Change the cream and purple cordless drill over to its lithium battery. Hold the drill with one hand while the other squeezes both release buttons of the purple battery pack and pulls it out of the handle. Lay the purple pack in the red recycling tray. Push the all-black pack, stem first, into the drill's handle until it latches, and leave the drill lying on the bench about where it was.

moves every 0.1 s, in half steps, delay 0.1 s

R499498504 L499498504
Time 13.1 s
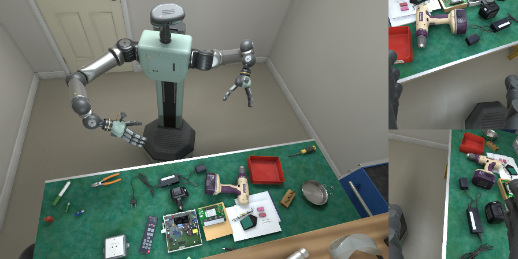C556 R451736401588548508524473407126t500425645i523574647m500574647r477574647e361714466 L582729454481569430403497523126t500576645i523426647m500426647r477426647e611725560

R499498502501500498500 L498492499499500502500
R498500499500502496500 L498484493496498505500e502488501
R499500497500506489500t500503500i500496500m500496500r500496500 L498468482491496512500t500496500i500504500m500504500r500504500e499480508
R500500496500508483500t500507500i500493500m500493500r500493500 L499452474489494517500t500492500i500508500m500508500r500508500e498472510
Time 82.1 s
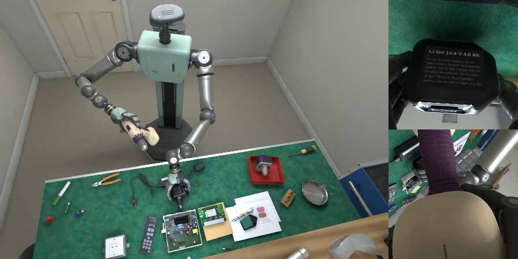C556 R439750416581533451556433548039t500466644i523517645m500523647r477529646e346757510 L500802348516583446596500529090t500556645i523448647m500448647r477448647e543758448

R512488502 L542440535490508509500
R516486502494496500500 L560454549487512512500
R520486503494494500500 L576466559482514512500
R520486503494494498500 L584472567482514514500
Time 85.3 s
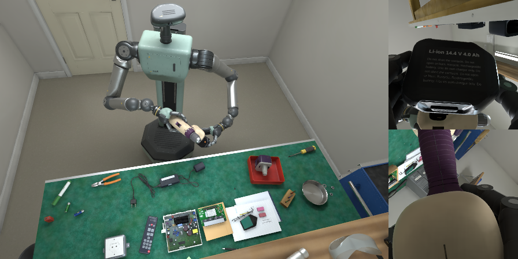C556 R506750425588519457544433560039t500466644i523517645m500523647r477529646e389781487 L541808436423505437562481424090t500556645i523448647m500448647r477447647e595767551

hold
L499496504
hold
hold
hold
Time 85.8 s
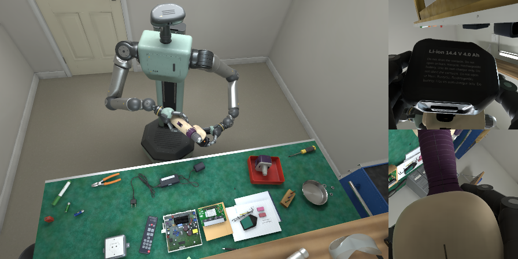C556 R507750425588519456544434560039t500466644i523517645m500523647r477529646e390781487 L541809437422505437561481423090t500556645i523448647m500448647r477447647e595767551

R496492505 L495496502
R494492504 L493496502
R492492503
R494492504
L497496503
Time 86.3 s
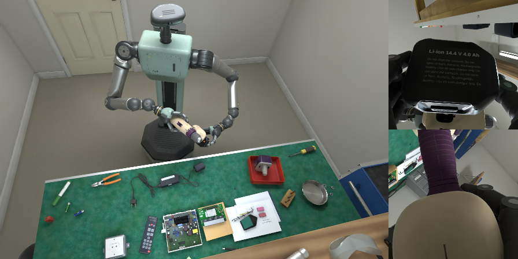C556 R506750425588519456544434560039t500466644i523517645m500523647r477529646e389781487 L540809437422505437561481423090t500556645i523448647m500448647r477447647e595767551

hold
L499494504
L500488506
L502480511
L507472516
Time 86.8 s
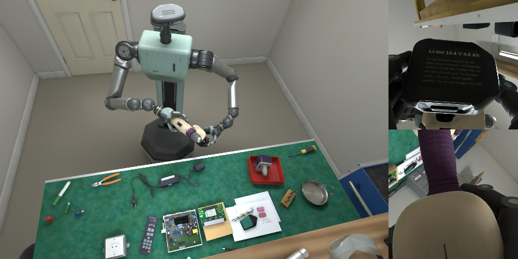C556 R506750425588519456544434560039t500466644i523517645m500523647r477529646e389781487 L540808437422505437561481423090t500556645i523448647m500448647r477447647e595766553

L506466517497498501500
L501466513
L496470509
L492474503
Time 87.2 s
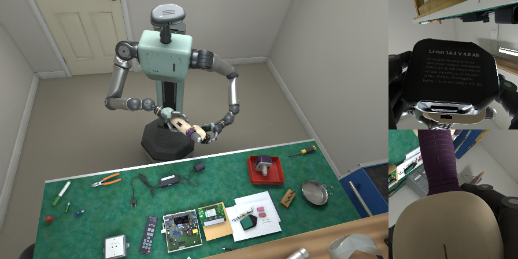C556 R506750425588519456544434560039t500466644i523517645m500523647r477529646e389781487 L542801440423504437562480424090t500556645i523448647m500448647r477447647e595764557

L489478500
L488480498
L485480499
L487482499
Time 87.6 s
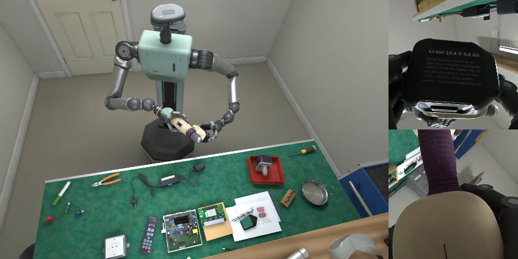C556 R506750425588519456544434560039t500466644i523517645m500523647r477529646e389781487 L540797439423504437562480424090t500556645i523448647m500448647r477447647e594764557

L489484500
L491486501
L493490502e494508500
hold
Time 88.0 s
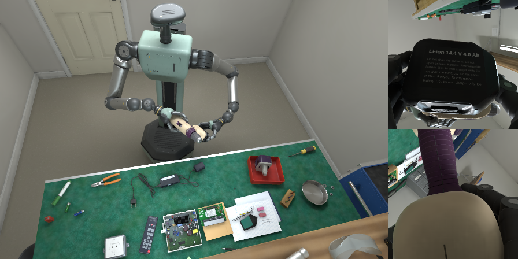C556 R506750425588519456544434560039t500466644i523517645m500523647r477529646e389781487 L538795438423504437562480424090t500556645i523448647m500448647r477447647e594764557

hold
L494490500
L490486498
L484476498
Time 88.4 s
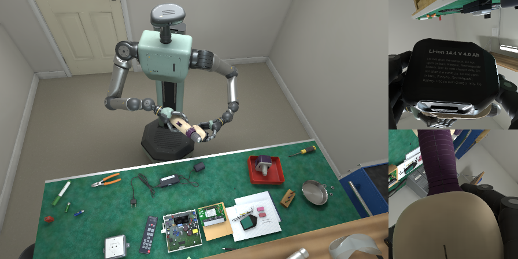C556 R506750425588519456544434560039t500466644i523517645m500523647r477529646e389780487 L538795438423505437562480424090t500556645i523448647m500448647r477447647e593765557

L478470496
L480472497
L480472497
L482474497
